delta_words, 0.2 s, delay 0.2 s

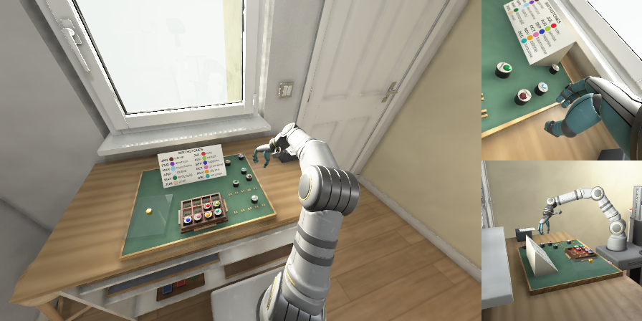R 91 476 572, -7 100 -5, -73 -2 69, 37, tips 13 15 104, 18 64 106, 3 64 105. Base. Camera 569, 0 63 78, 100 0 0

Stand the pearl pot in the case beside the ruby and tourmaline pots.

R left 131 down 23 away 64 tipnear 2 cw 12 tipleft 3 open 1t500500500i500500500m500499500 B500500500
